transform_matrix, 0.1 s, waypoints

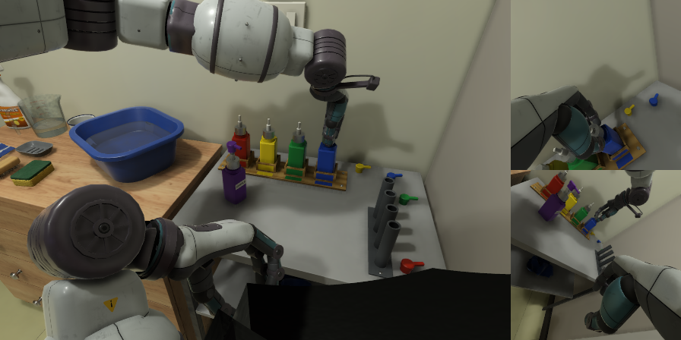R 377 -19 910, 0 -39 -92, 95 -29 12, 50, tips 22 23 154, 30 93 155, 6 93 154. L 870 -17 942, 0 1 -100, -100 -7 0, 23, tips 22 -35 153, 30 -78 155, 5 -79 154. Base. Camera 163 -145 1306, 74 37 -57, 44 -90 -2
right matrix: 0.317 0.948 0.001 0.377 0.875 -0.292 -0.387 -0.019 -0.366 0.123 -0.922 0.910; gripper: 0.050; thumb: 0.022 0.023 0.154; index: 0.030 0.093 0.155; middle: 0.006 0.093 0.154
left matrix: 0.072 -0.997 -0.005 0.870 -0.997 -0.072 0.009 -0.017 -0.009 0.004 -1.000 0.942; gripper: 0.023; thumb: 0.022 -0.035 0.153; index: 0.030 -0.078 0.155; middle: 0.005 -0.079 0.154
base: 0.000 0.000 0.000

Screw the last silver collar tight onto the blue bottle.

right matrix: 0.317 0.948 0.001 0.378 0.874 -0.292 -0.388 -0.019 -0.367 0.124 -0.922 0.911; index: 0.030 0.092 0.155; middle: 0.006 0.094 0.154
left matrix: -0.531 -0.847 -0.007 0.871 -0.847 0.531 0.002 -0.017 0.002 0.007 -1.000 0.943; gripper: 0.009; thumb: 0.022 -0.051 0.148; index: 0.029 -0.067 0.152; middle: 0.006 -0.074 0.152
